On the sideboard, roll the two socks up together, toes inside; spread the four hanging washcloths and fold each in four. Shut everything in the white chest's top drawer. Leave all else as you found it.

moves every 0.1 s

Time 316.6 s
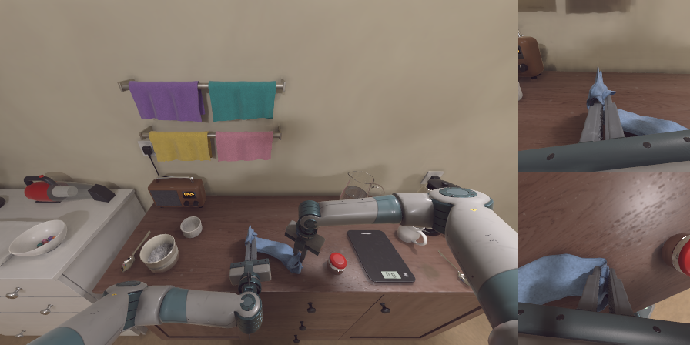C535 R538668341499600500579501438015e615574318 L491653356501524597599485503005e406635294 E500535

L502499500501503514500e502500502
L502499501501504518500e503503498
L502499501501505520500
L502499501501505521500e503501500
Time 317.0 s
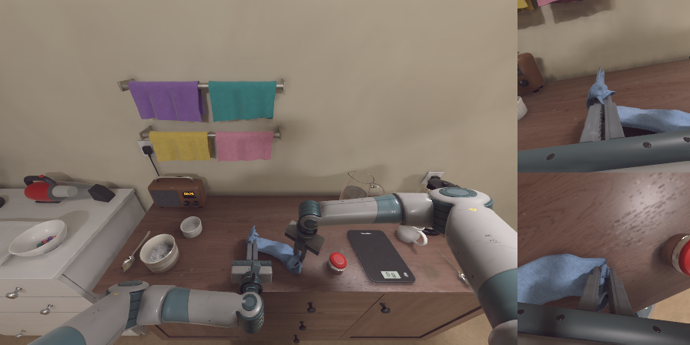C535 R538668341499600500579501438015e615574318 L492652356501523597600505498004e407635294 E500535

L502499501501505522500e503503498
L503499501501505522500
L503499500501505522500
L503499500501505521500e504498504
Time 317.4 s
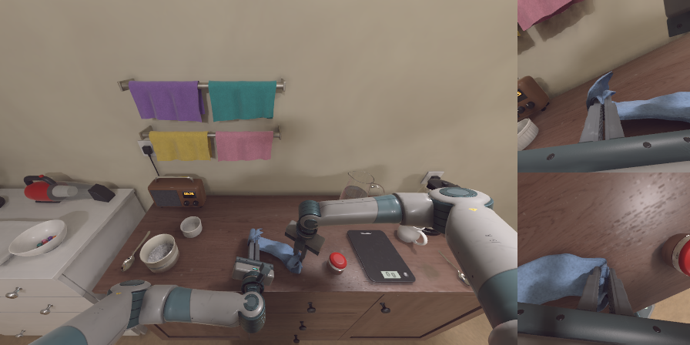C535 R538668341499600501579501438015e615574318 L493652357501522598594532492004e408635295 E500535

L503499501501505521500e503501500
L503499500501505521500
L503499500501504522500
L503498500501504522500e504498504
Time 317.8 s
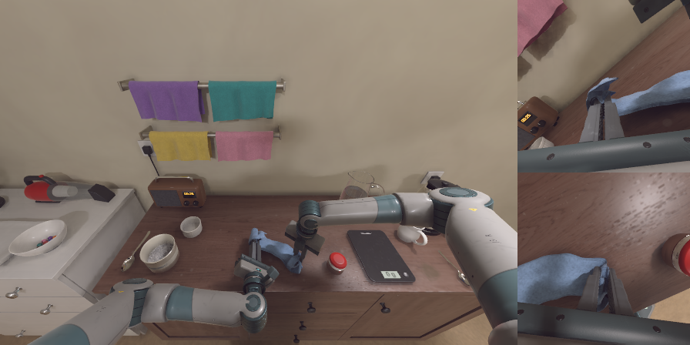C535 R538668341499600501579501438015e615574318 L495652357501521598582556487004e410635296 E500535

L502499500501504522500e504501499
L502499500501504522500
L502499500501504522500
L503499500501504522500
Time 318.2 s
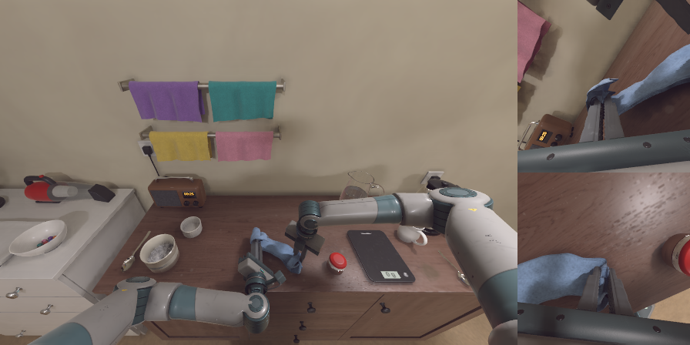C535 R538668341499600501578501438015e615574318 L496652357501519598563576485004e411635297 E500535

L503499500500505521500
L503499500500505521500
L502499500500503517500
L501499500500502513500
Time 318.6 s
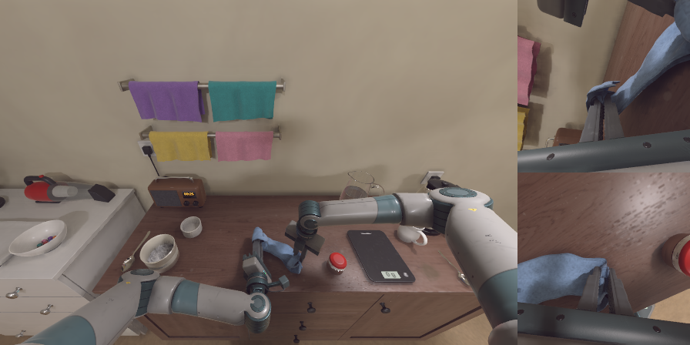C535 R538668341499600500579501438015e615574318 L497652357501519598540590482004e413632301 E500535

L500499500500501507500
hold
hold
hold
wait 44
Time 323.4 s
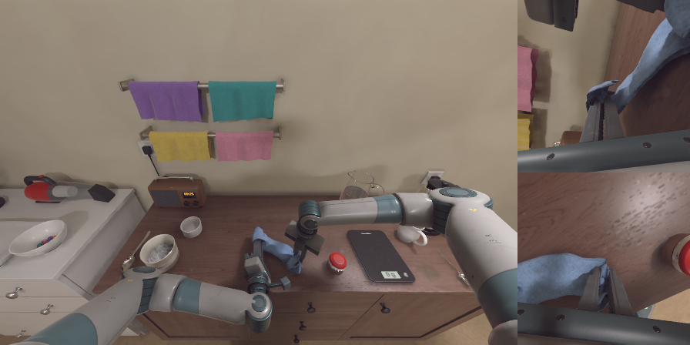C535 R538668341499600500579501438015e615574318 L497652357501519598534592482004e413631302 E500535

R499495498499501498495 L497494501501502500500
R496487496498502497500 L495487503501504501500
R492476495497503496497 L493480505502507501500
R489468494496504496500 L492475506502508500500
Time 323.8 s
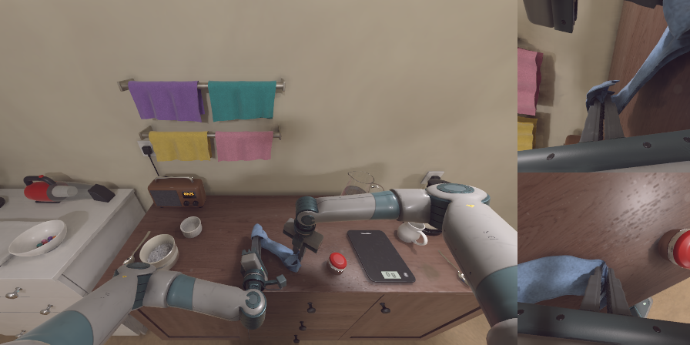C535 R536663340502600498577497436010e613572319 L496648359506518598532593481004e409629303 E500535

R487464491495505496497 L491474507502511500500
R486464489495506496500 L491474508502513499500
R484466488494508496500e482482513 L492475508502514499500
R483468488494509496500e480483513 L492476507503515499500
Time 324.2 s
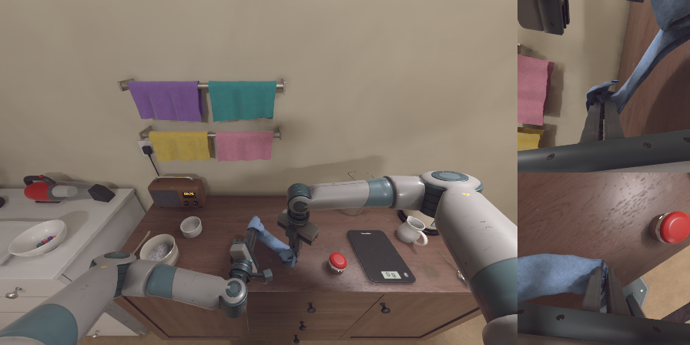C535 R531650337506599491571490430009e608565324 L493639362522515596530593478004e397620306 E500535

R481470487494509497497e480485512 L492478507503515500500
R480472487495509498500 L492481506502516500500
R479475486494510498500 L493483505501516499500
R479477487494510499500 L494485505501516499500
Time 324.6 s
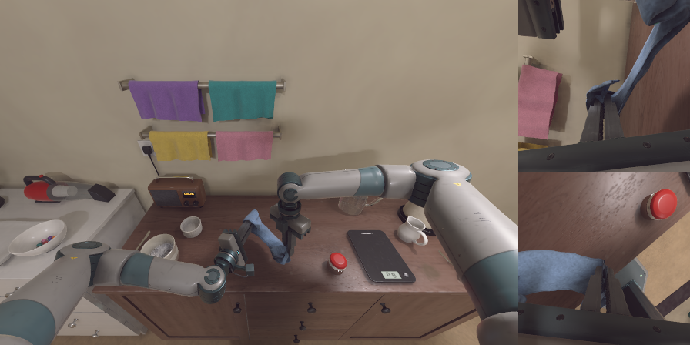C535 R523640333506598484562483423008e602560328 L491632364540513591526593475004e383608307 E500535

R478479487494511499500 L494486505502516499500
R478480487495511499500 L494487505502516499500
R476481488495511500500 L494489504501516499500
R475483489495510500500 L494490504501516499500
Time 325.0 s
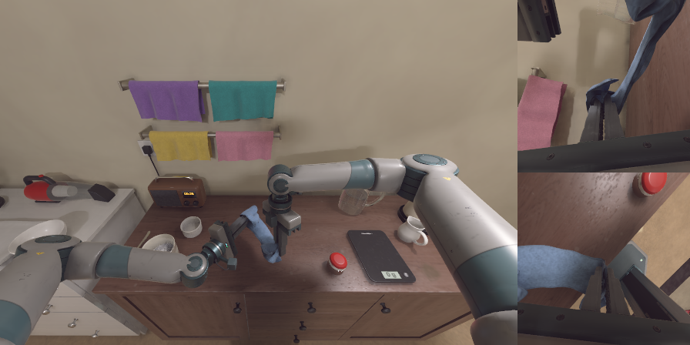C535 R515634329504597477551478417008e596558330 L489628366557511582522593472004e372598304 E500535

R475484490495510500500 L494492503501516499500
R475485490495511500500 L494493503501516499500
R474487491495511501500 L495493503501516499500
R473488492495511502500 L495494503501516499500
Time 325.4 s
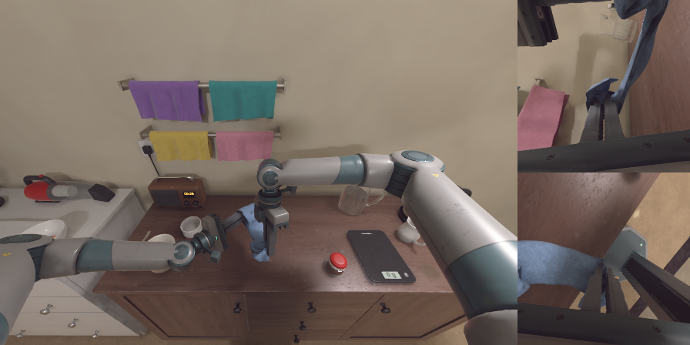C535 R505628326500596471540473412008e590557333 L488625367572508569518594470004e363591300 E500535

R472489493495511502500 L495496503501516499500e486497486
R473491494496511502500 L495497502501516499504e489506483
R477492495496510502500 L495498501501513499500e493511484
R483494496497507502500 L495500501500509500500e496512487
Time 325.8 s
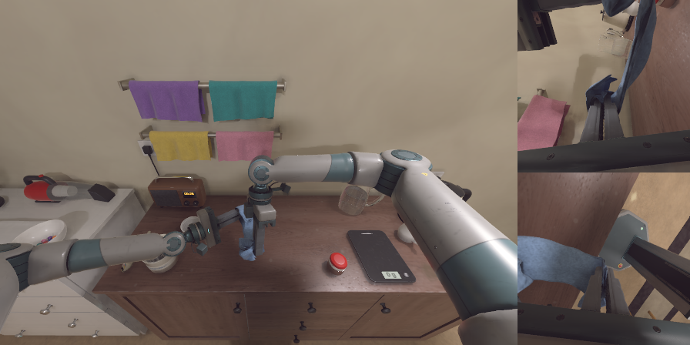C535 R496625325494594467529470409008e584557334 L486624368583506555514594468004e359591295 E500535

R491496497498504501500 L497501501500505501500e499509493
hold
hold
hold
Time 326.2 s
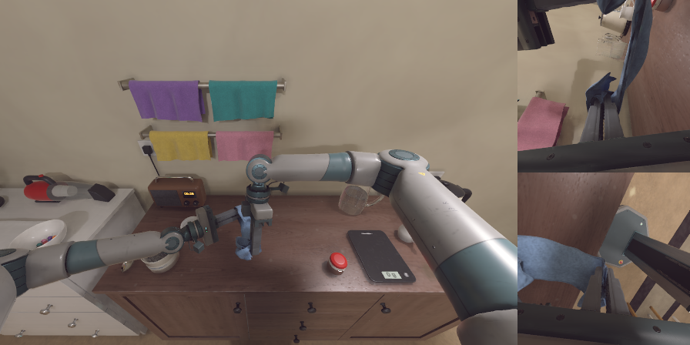C535 R494625324493594466527469409008e583557335 L485625368585507553512594468004e358593292 E500535

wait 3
R500493500502500500500 L501499500505500503500
R499486502503500501500 L501499500509501505500
R498481504504500500500 L501499500512501507500
R497481504503500500500e496483501 L502499499512501508500e502502501
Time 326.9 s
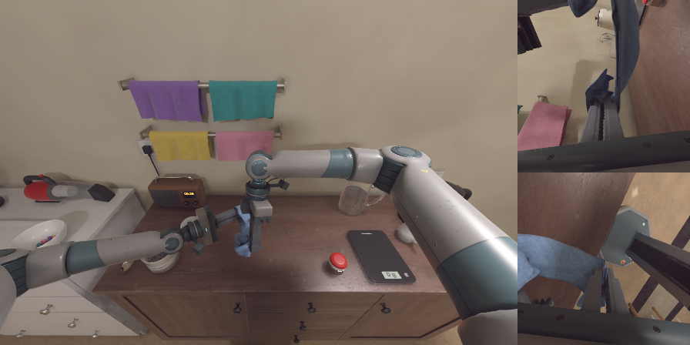C535 R494621326493595469526472408008e583554335 L485625368585506552508597476004e358593292 E500535

R496481505503500500500 L502499499512500508500
R496481506503500500500 L502499499512500508500e501498503
R496481506503500499500 L501500499513501508500
R496482507503500499500 L501500500513501509500
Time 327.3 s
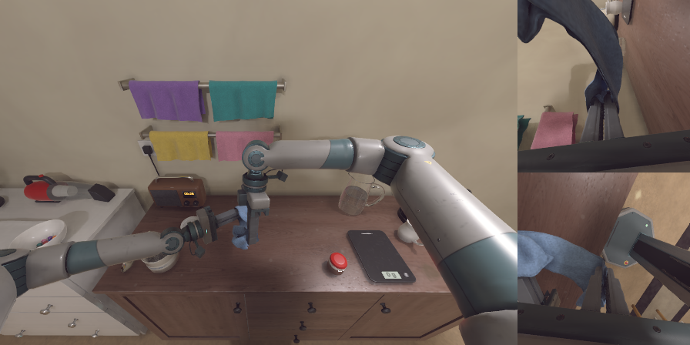C535 R492614328493596473526475407008e581548335 L485625368585506553498600491004e358593293 E500535

R496483508503500499500 L501499500513501509500
R496484508503500500500 L502499500513501508500
R496484508503500500500 L502499499512501508500
R496485509504499500500 L502500499512501508500
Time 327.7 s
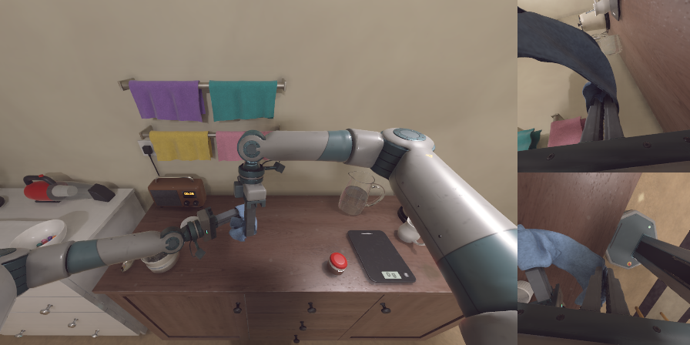C535 R490609331494597476526478406008e578544335 L485625369585506552488599508004e358593293 E500535

R495486510504499499500 L501500499513501508500
R495486510503500499500 L501500499513501508500
R494487510503500499500 L501500499513501508500e502499503
R494487511503500500500 L502499499513500508500
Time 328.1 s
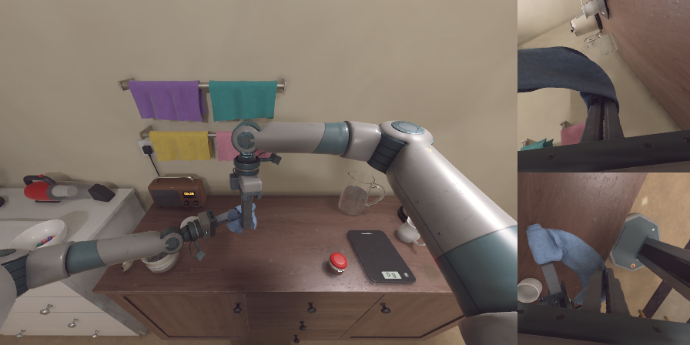C535 R488604335496598480526482405008e575540336 L485625368585506552479595523004e358593292 E500535

R494488511504500500500 L502499500513500508500
R494489512504499500500 L502499499512501508500
R494489513504499500500 L501499499512501508500
R493489516504498500500 L501499499513501509500
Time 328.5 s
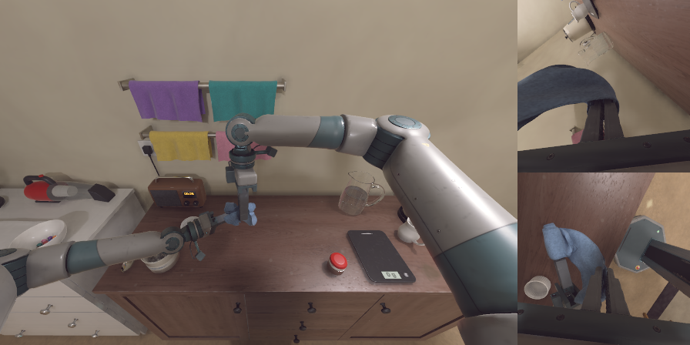C535 R485601340497599484526486405008e571537336 L485625369585506552470588538004e358593292 E500535

R492489518504498500500 L502500499513501509500
R491490520504497500500 L502499499513501508500e502498504
R490492521503497500500 L502499499513501508500
R490494521504497500500 L502499499513501508500
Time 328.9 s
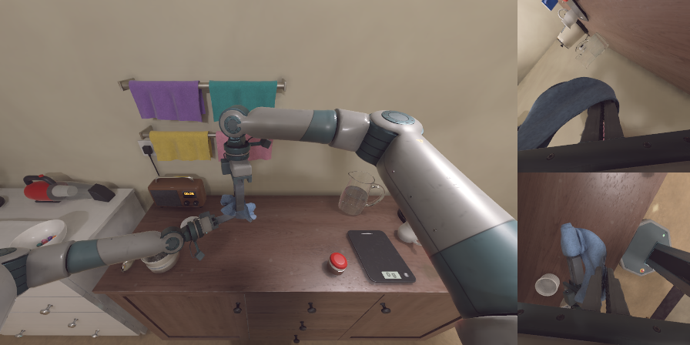C535 R482598347498599488529489405008e567534336 L485625369585506552462577552003e358593293 E500535

R491495521504497500500 L502500499512501508500
R491496520504497500500 L502499498512501508500
R493498517503498500500 L502499498511501507500
R494500513503498501500 L503499498510501506500e502509497
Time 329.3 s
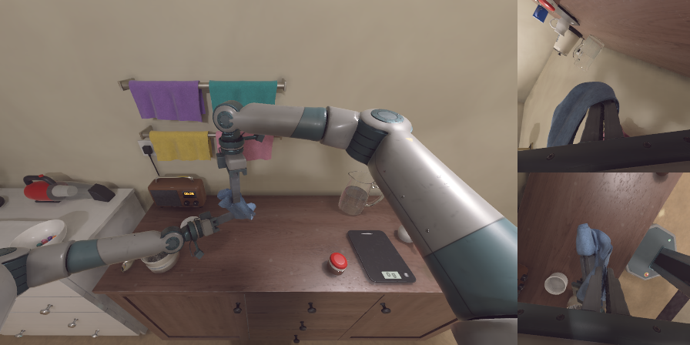C535 R479597354499600492532492406008e561534336 L485625369585506552457565563003e358593293 E500535

R496500511503498501500 L503499498508501505500e504527485
R497500508 L501499499506500504500e504531481
hold
hold
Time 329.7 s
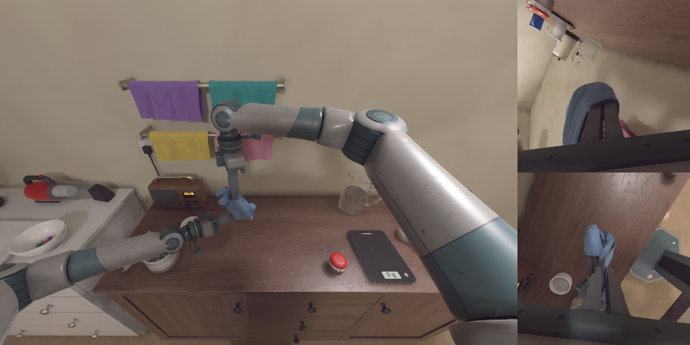C535 R477598358499600494534495406008e560534336 L485625369585507552454557568003e359601287 E500535

hold
R501498500
hold
R499499503501499500500 L502499498503500502500e503508497
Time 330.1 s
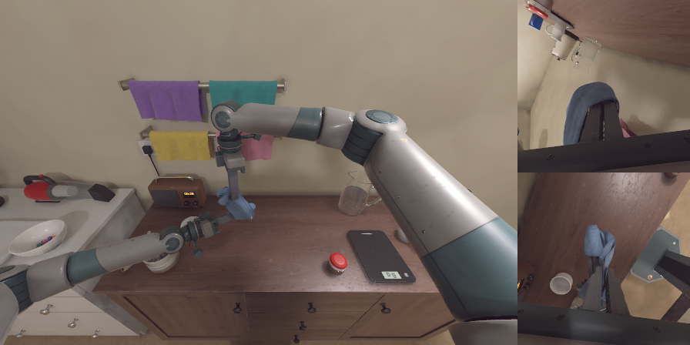C535 R477598358499600494534495406008e559534336 L485625369585506552454557568003e359601287 E500535

R497500507503499500500 L502499498506500504500e504514493
R495502511503498500500 L502499498509500506500
R495503512503498500500 L502499499510500506500
R495504512503498500500 L502499498511501507500
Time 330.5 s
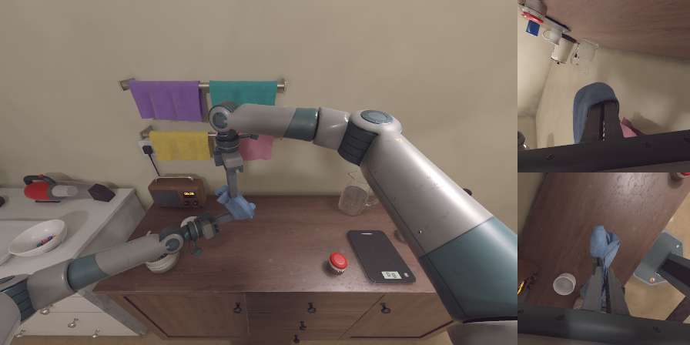C535 R476599362499600497536497407008e557535336 L485625369585507553451548573003e360607284 E500535

R495504512503498500500 L503499499511501507500
R496505511503498500500 L502499498510501507500
R497506511503498500500 L502499498510501506500
R497506509502498501500 L502499498510501506500
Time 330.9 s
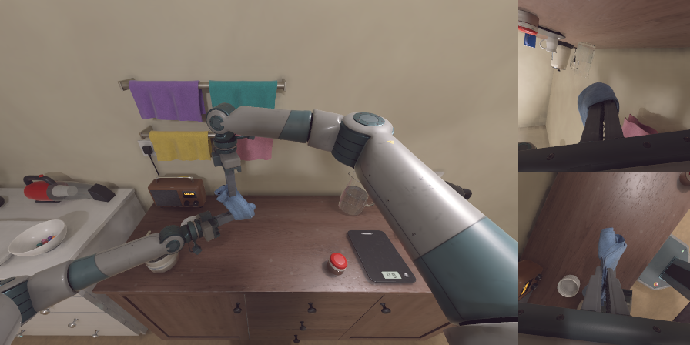C535 R474601366500600500538500408008e554536336 L485625369585506552449535579003e360607283 E500535

R497507509501498501500 L502499498511500507500
R497507508501497501500 L503499499511500507500
R498508508 L502499498510500507500
R498507507501498501500 L502499498510501506500
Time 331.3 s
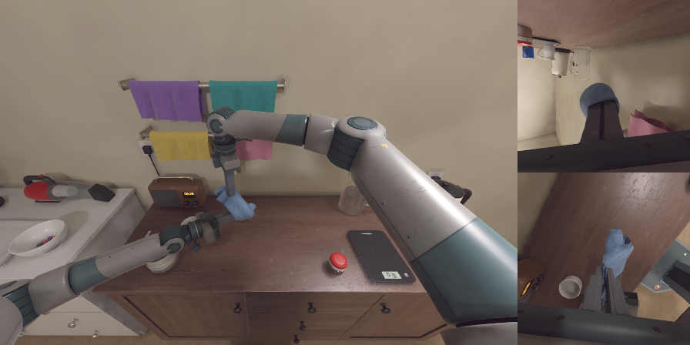C535 R473604370500600500541500409008e552538337 L485625369585506553447520582003e361609282 E500535

R499508507500498501500 L502499498510501507500
R499508506500498500500 L502500499511501507500
R499509505501498500500 L502500498510501507500
R499508504501498501500 L501499498510501506500
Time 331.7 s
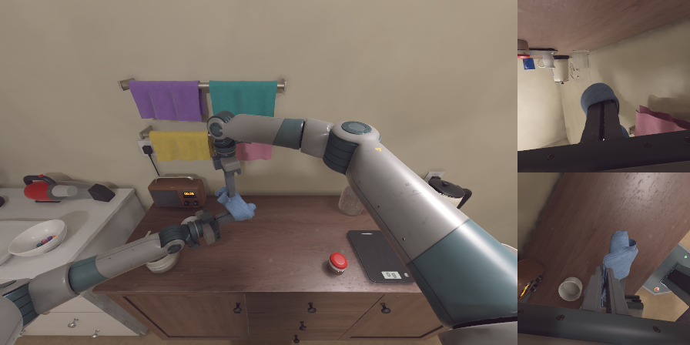C535 R472608372500600499543499410008e550541337 L485625369585506552447506585003e361609283 E500535

R500508504501498501500 L501499498510501506500
R501508504501498501500e498503500 L502499498511501507500
R502508503501497501500e497504501 L502499498511501507500
R502508502 L502499498511500507500
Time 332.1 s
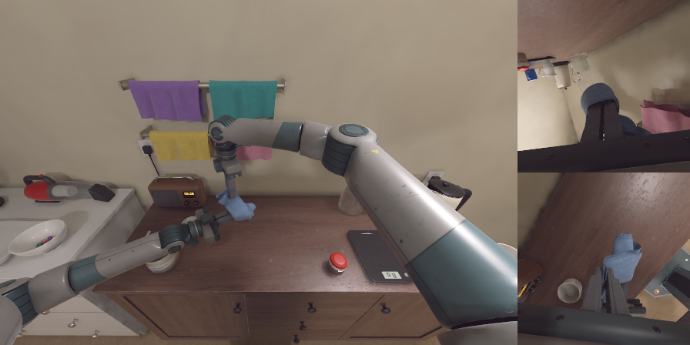C535 R472611374500600500546500411008e549542337 L485625369585506552448491585003e361608283 E500535

R502508502501498501500 L502499498510500506500
L503499497508500505500
R501502501
hold
